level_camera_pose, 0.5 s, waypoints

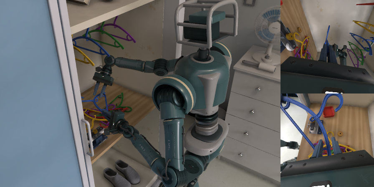R -255 893 1335, -34 74 -58, -93 -16 34, 28. L -191 870 1130, -67 -1 74, 24 -95 21, 5. Base. Camera 1084, -1 55 83, 100 1 0
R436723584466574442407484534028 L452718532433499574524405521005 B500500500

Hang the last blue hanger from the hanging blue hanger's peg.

R440721581463567435407481533028 L447718534429503570535415539000
